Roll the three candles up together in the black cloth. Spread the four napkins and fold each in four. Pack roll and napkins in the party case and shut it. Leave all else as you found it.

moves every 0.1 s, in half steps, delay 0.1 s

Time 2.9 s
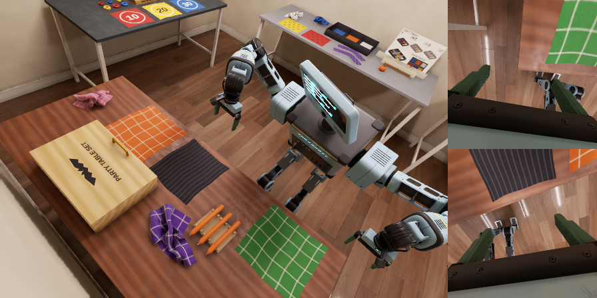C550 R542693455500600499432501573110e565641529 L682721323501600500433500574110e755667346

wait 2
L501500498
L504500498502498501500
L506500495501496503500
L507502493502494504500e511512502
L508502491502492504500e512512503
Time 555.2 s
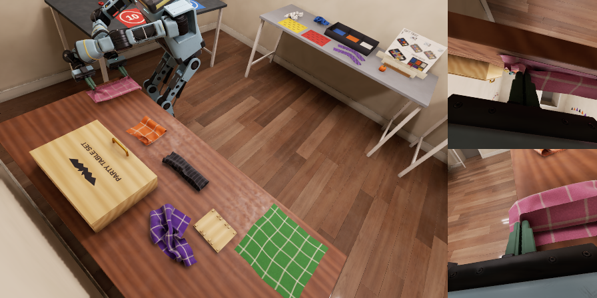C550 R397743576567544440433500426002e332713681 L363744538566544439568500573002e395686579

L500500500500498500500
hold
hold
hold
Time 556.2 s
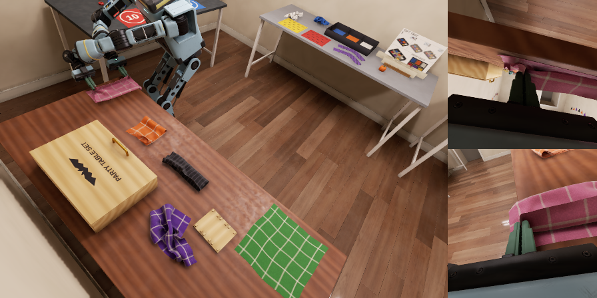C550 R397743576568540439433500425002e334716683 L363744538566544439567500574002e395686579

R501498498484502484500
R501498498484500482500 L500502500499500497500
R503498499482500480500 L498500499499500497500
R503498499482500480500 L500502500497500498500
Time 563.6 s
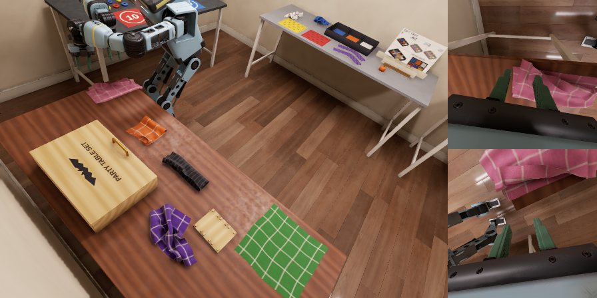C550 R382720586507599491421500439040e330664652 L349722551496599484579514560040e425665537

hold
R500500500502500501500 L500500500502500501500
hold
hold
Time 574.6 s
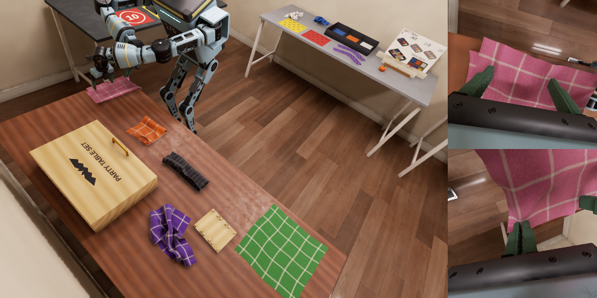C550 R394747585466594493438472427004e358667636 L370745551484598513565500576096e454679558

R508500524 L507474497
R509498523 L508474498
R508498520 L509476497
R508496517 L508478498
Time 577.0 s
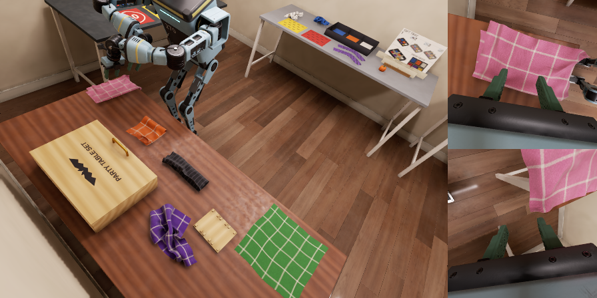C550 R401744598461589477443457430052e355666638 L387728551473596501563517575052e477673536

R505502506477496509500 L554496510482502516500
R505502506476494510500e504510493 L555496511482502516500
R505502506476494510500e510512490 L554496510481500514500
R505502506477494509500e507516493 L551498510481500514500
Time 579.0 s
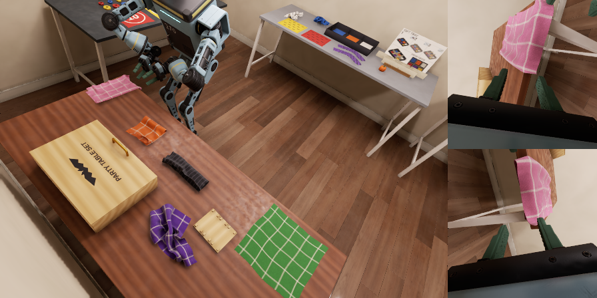C550 R405752595456533416478406474052e362694641 L424744573425534443522594526052e499702537

R500514483478498519500e519550515 L494544505477500520500e517560538
R501512484479498517500e516546518 L495536504479500517500e520552535
R500510486483500515500e515540520 L495530504483502515500e519544532
R500508490488500511500e510530517 L496522502488502511500e516530523
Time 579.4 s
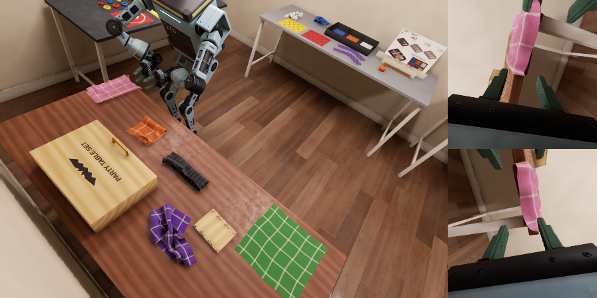C550 R405755591453513413491401490052e365704645 L423753575422514439509599510052e502715545

R499506494491500506500e507518512 L499516502493500507500e510520517
Le506510509
L500502500499500502500
hold
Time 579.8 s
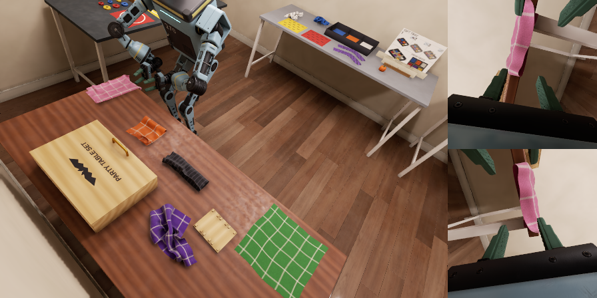C550 R405756590452507412495400495052e367709647 L423756575421506439504600505052e504720549

hold
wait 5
R498500499 L498500499
R497500498e495506511 L497500498
R496498495499500502500e493508517 L495500494
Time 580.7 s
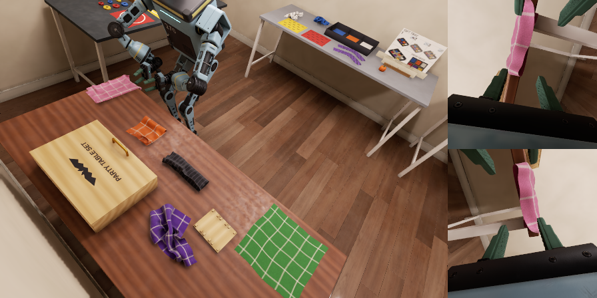C550 R404756590453507412495400495052e367709647 L423756575421506439504600505052e505719549

R495498494e494504515 L493498493
R491498492499500502500e495500511 L491498492497500501500
R493498493e494502508 L493500493
R493498493499498502500e494502508 L493498493
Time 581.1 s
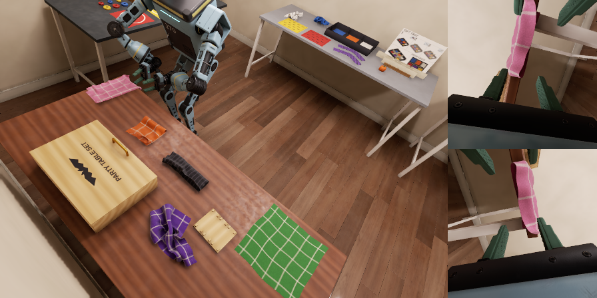C550 R403755589452506412496400496052e365710651 L421756573421506439504600504052e504719549

R493496493e494500508 L491496492499500502500
R491498492499500502500e496500507 L490498493
R492500490e498502506 L492500494
R494498491e498500506 L491500492
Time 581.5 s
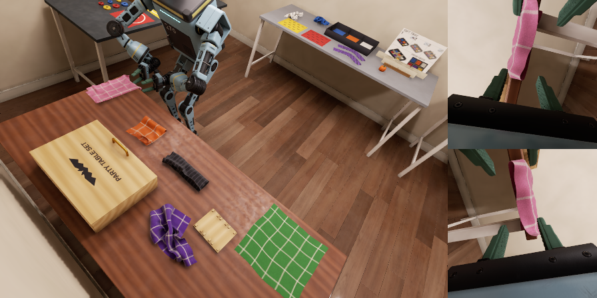C550 R401755587453505412497400496052e364710652 L419755572421505439503600503052e503718549

R493496493499500502500e496500507 L491500492499498502500
R493498493e496500507 L493500493
R493500493e496500507 L493500493
R492498490e496500507 L492498490
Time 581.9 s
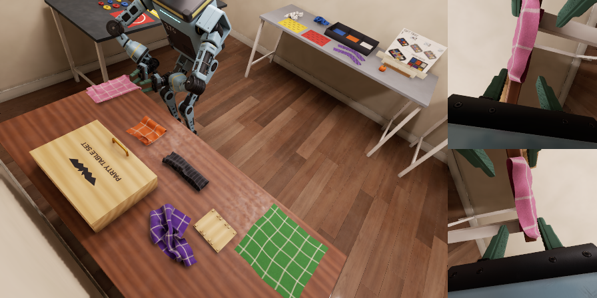C550 R400754585453504412498400497052e364710654 L417755570421504438502600503052e502718548

R492500490e496502507 L492500490
R493498493e497500508 L492498490
R493498493e497500508 L494498491
R494500491e498500506 L493498493
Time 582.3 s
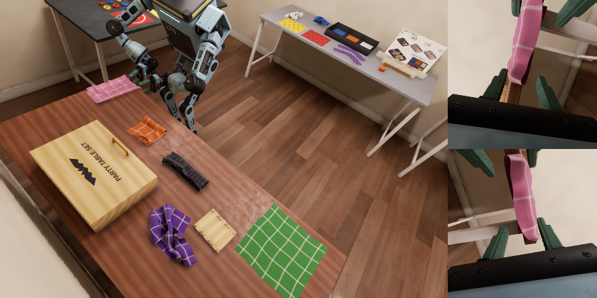C550 R398754583453504412498400497052e363710655 L416755568421504438502600503052e502717548

R494502491e498502506 L493500493
R491500492e497502508 L491498492
R491498492e496504509 L492500490
R496498492e498506511 L495500494
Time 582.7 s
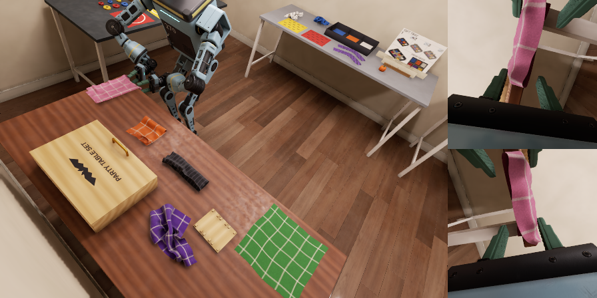C550 R396754581453504412498400497052e363710656 L414755566421504438502600503052e501716547

R499500494498498499500e499506512 L496500495
Re499504509
R497500501500500500500
hold
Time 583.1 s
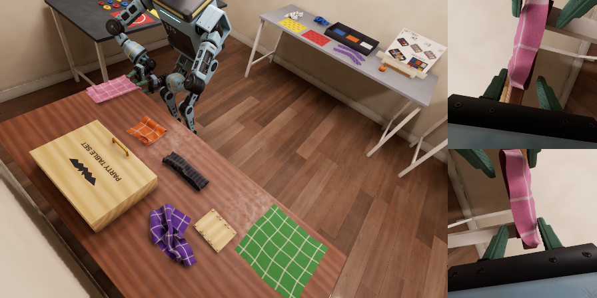C550 R396754580453503412498400498052e362711658 L413755565421504438502600503052e501716547

hold
hold
R502498501
R503496499e502506511 L502498501
R502494501e500510517 L502494501
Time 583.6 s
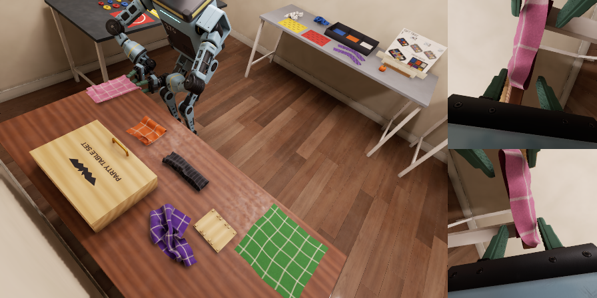C550 R396753580453503412498400497052e362711658 L413755565421504438502600503052e501716547

R503492502e500508514 L502492504498502499500
R503490502e499504509 L502490504
R503488502 L502490504
R502488504 L503490502
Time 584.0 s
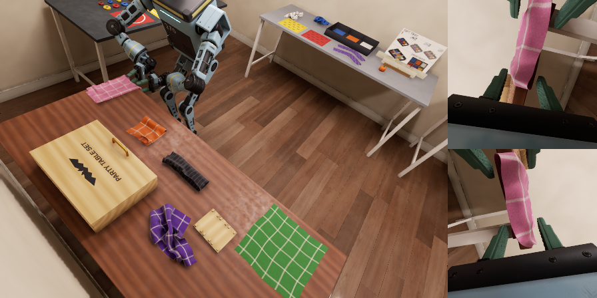C550 R396751581453503412498400497052e362713661 L414753566421504439503600502052e501715546

R502488504 L503488502
R502490501 L502488504
R502490501 L502490504
R502490501 L503490502
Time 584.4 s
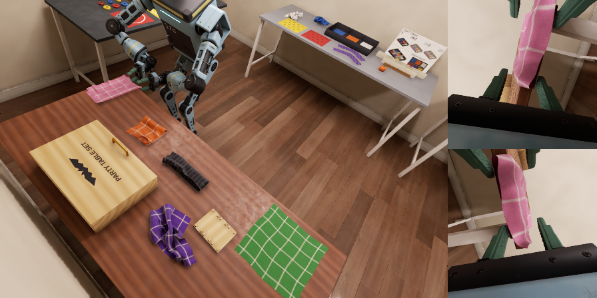C550 R397749581453503412498400497052e361712662 L415750567421504439503600502052e502715546

R502490501 L502488501
R502490501 L499488502
R500490500 L500488500
R498490499 L498490499
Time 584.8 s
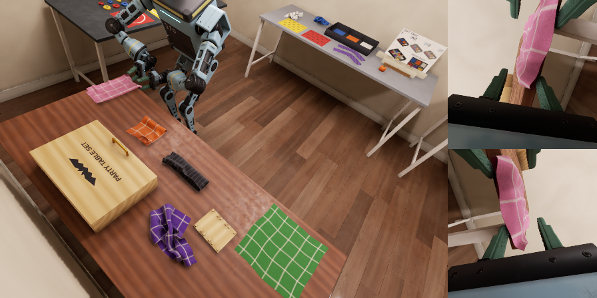C550 R397747582453503412498400497052e361712662 L415748567421504439503600502052e502714545

R497492498 L497490498
R497494498 L498490496
R496494495 L496490495
R496494495 L496494495
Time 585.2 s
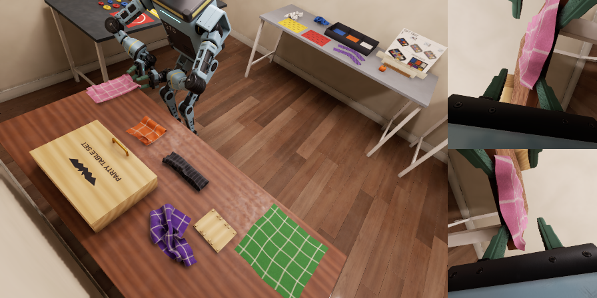C550 R396745581453503412498400497052e360711662 L414745566421504439503600502052e502713544

L496496495
R498500499
L498498499
hold
hold
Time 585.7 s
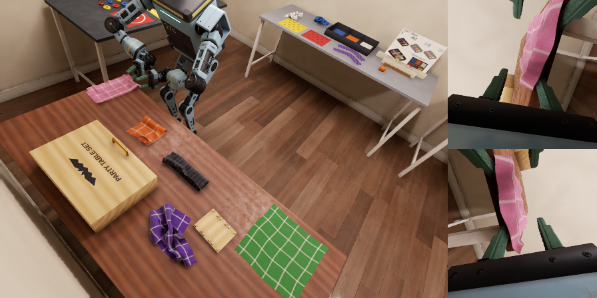C550 R396745580453503412498400497052e360710662 L414745566421504439503600502052e502713544

R500500500500500500497 L498500499499500502497
R500502500 L498502499
R500502500500500500497 L498502499499500502497
R500504500500500500497
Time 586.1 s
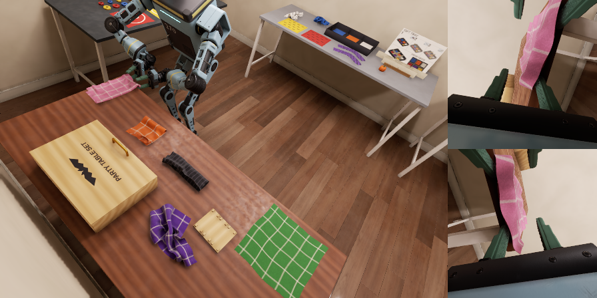C550 R396745580453503412498400497049e360710662 L414745566421503439503600502047e502713544

L498502499500500500497
R500504500500500500497 L498504499
L498504499500500500497
R500502500500500500497
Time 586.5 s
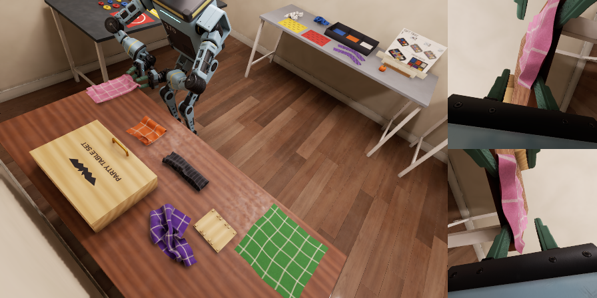C550 R396746580453503412498400497043e360711662 L414746566421504439503600502041e502713544

R500502500 L500504500500500500497
R500504500500500500497
L500504500500500500497
R500502500500500500497 L500506500e494498498
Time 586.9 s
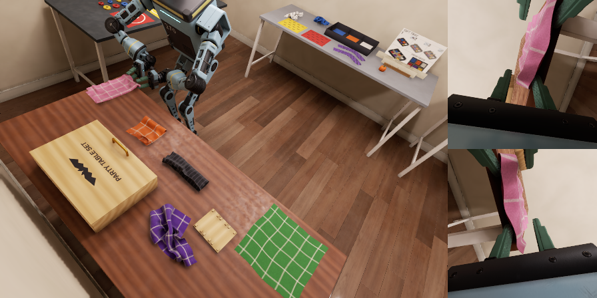C550 R396746580453503412498400497037e360711662 L414746566421503439503600502034e502713544

R500502500 L500506500500500500497
R500502500500500500497
R500502500 L500502500500500500497
R500504500500500500497
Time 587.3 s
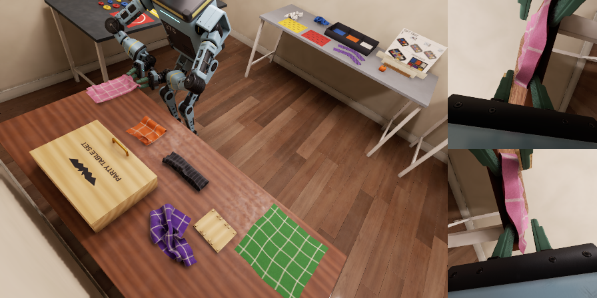C550 R396746580453503412498400497031e360711662 L414747566421503439503600502028e502713544

L500504500500500500497
R500502500500500500497
R500504500e502496494 L500504500500500500497
R500504500500500500497
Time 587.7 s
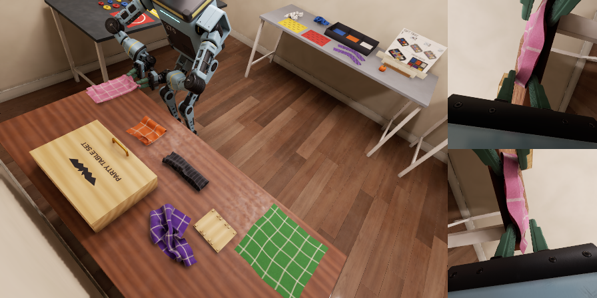C550 R396747581453503412498400498025e360712662 L414748566421503439503600502022e502714545

R500502500 L500504500500500500497
R500502500500500500497
R500502500 L500504500500500500497
R500502500500500500497
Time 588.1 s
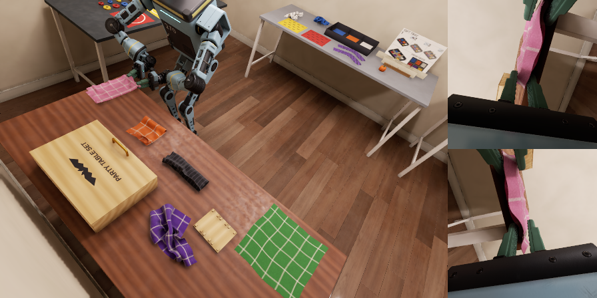C550 R396748581453503412498400498019e361711662 L414748566421503439503600502016e502714545

R500502500 L500504500500500500497
R500502500500500500497
L500502500500500500497
R500500500500500500497
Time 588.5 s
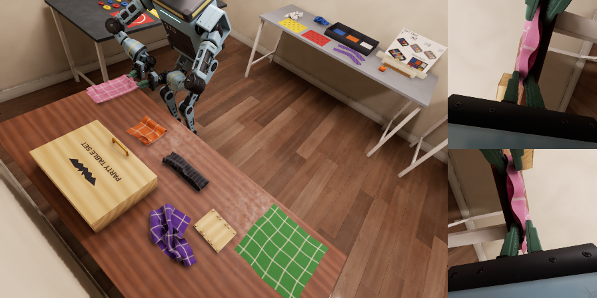C550 R396748581453503412498400498013e361711662 L414749566421503439502600502010e502714545

L500500500500500500497
R500500500500500500497
L500500500500500500497
R500500500500500500497
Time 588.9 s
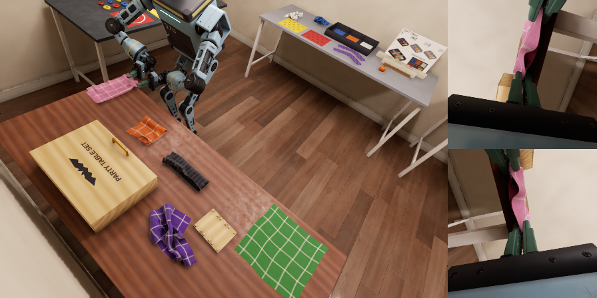C550 R396748581453503412498400498005e361711662 L414749566421503439503600502002e502714545

hold
hold
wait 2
R500498500501500498500 L499496502503500499500
R500494500502500497500 L499492502504500498500
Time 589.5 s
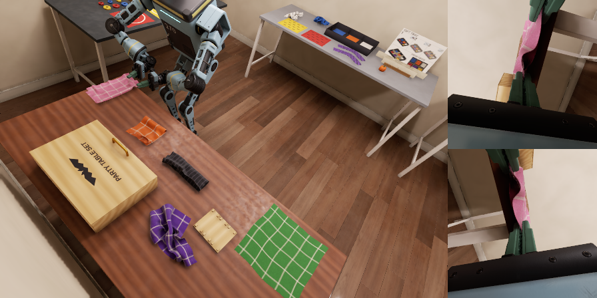C550 R396748581453504412498400497002e361711662 L414749566421504439503600503002e502714545

R502488501505500496500 L500486500505500496500
R502484501506500495500 L500482500508500496500
R498480499508502491500 L498476499510502492500
R497478498512502489500 L497472498511502491500
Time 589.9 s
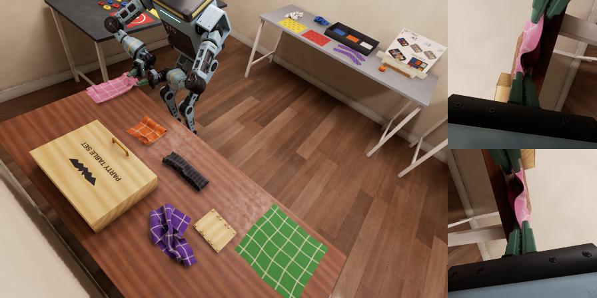C550 R396745581453510412493401493002e359709662 L414745566421510440507599508002e503712543

R496476495515500488500 L495472494514500490500
R493474493516500487500 L495474494515500488500
R491474492515500486500 L494474491516500487500e496470481
R492474490515500486500 L491474492516500487500
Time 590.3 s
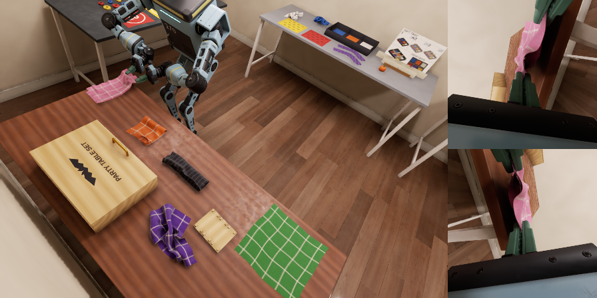C550 R395739579455524414484403481002e355704663 L413739564422524441515597519002e503706539

R492476490516500487500e483468493 L491474492516500487500
R491476489516500487500e484466492 L491474489516500487500
R489478488516502487500 L490478486515500486500
R487480487516502487500 L487480487515500486500
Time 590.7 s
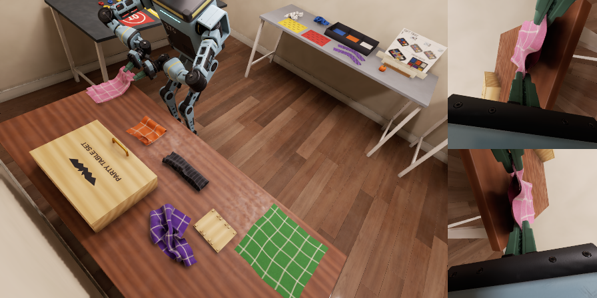C550 R393734577457539418474408470002e351698662 L411734562426538445525592530002e503700535

R487480484516500487500 L487480487517500485500
R485482483515500486500 L487482484517500485500
R484482484516500487500 L485482483516500487500
R484482484516500487500 L485482483516500487500
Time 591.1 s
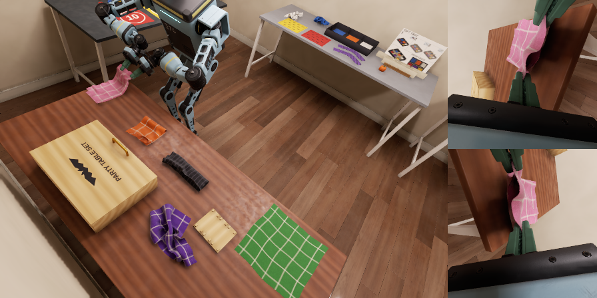C550 R390731574461551423466414461002e349693661 L408730559430551450533585540002e502696533

R485482483516500487500 L487482484516500487500
R485482483516500487500 L487482484516500487500
R485482483517500485500 L485482483516500487500
R485486483517500485500e493464493 L485484483516500487500e491464492
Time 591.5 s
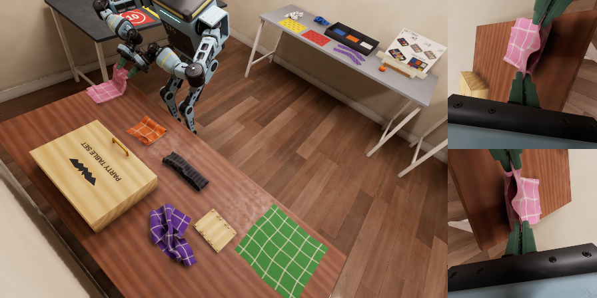C550 R387726570468565431457425449002e347684660 L404726555436564458542575551002e501688531

R484488482517502485500 L484488482517500485500
R482490480516502484500 L484488482517502485500
R482492480517500485500 L485490480517502485500
R482492480516500487500 L483492479517500485500
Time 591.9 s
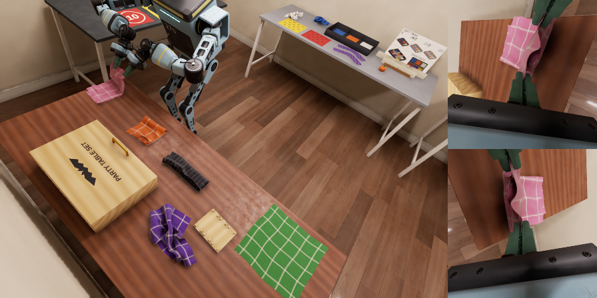C550 R383724566476576440449438441002e346678658 L401724551444576467550563559002e499682529

R481492478516500487500 L480492479517500485500
R482494480517500485500 L482494480517500485500
R484492482515500486500 L485492483513500487500
R486492485512500489500 L488494485512500489500
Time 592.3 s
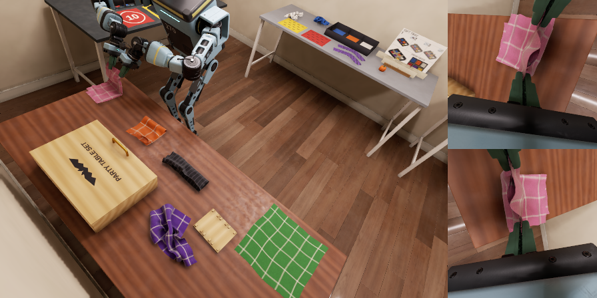C550 R379722561485585450443451434002e347675655 L397722546453585477556549566002e495678530

R491496489509500494500 L492494490510500492500
R495498494505500496500 L495496494505500496500
hold
R498498499
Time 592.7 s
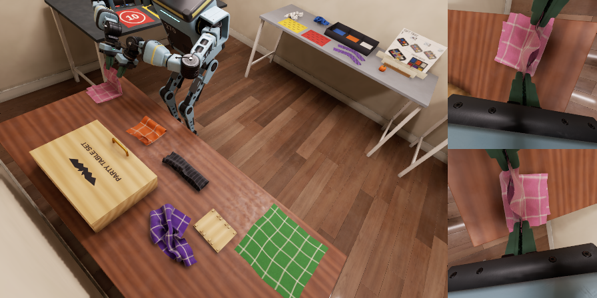C550 R378722560488588454442456432002e347674653 L396721545456588481558544568002e493677530

hold
R500500500
L500500500501500498500
L500500500
R502500501 L502500501 B501499500
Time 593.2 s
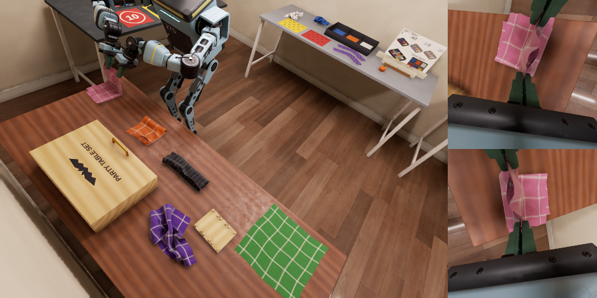C550 R378721560488588454442456432002e347674653 L396721545456588482558543569002e493677530

R504500505 L505500503 B503499500
R507502507501500498500 L507502507 B505500500
R509502508 L509502508 B507500499
R514500512 L512502511 B509500499
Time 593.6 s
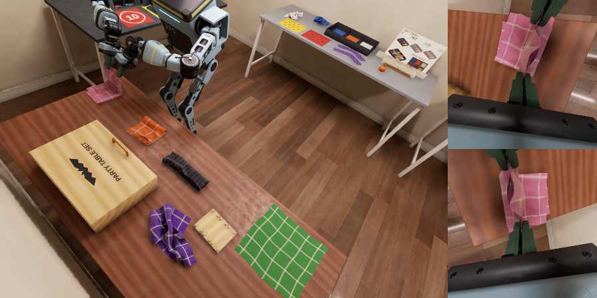C550 R378722560488588454442456432002e346674653 L396721545456588481558544569002e493677529

R513500516 L514500515 B510500499
R515502517 L516500518 B512500500
R519500518e497494505 L518500520 B513500499
R521500519 L520500521 B514500499
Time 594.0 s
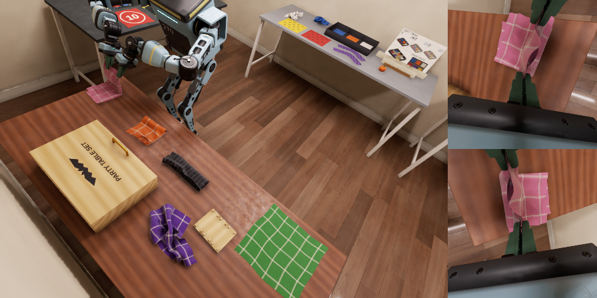C550 R378722560488588454441457432002e342674650 L396721545456588481559544568002e491677524

R520500521 L520500521 B515499499
R523500523 L523500523 B516499499
R523500523 L521502522 B516500499
R523500523 L523502523500498500500 B516500499
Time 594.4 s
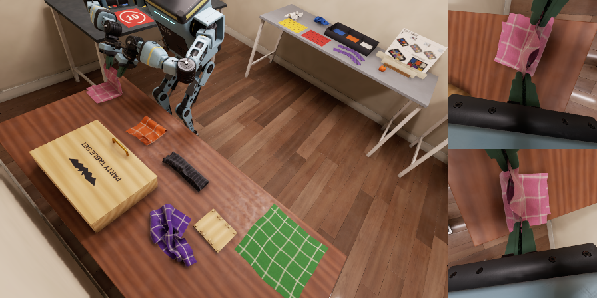C550 R378722560488588454441456432002e337674647 L396721545456588482559544568002e488678518

R521500522 L523500523e507496497 B516500499
R521502522 L521500522 B515499499
R520502521 L520500521 B514499499
R520500521500498500500 L520500521501500498500 B514500500
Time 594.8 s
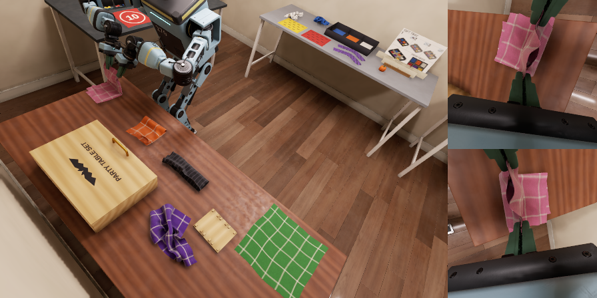C550 R378722560488588454441456432002e333674644 L396721545456588481558544568002e485678514

R518500520 L518500520 B513500500
R517500514 L516502516 B511500499
R514500515 L514502515 B510500499
R511498512 L511498512 B508500500
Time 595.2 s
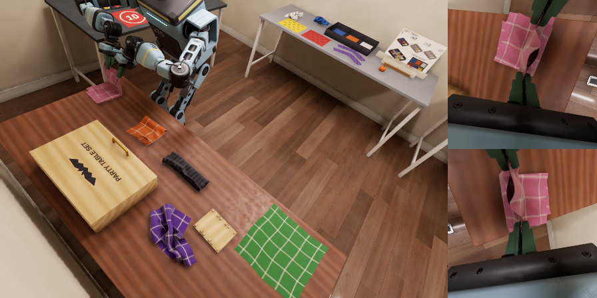C550 R378722560488588454441456432002e329675640 L396722545456588482559543569002e482679509

R509500508 L507500507 B506500500
R507500504 L505500506 B504500500
R505500503 L505500503
hold
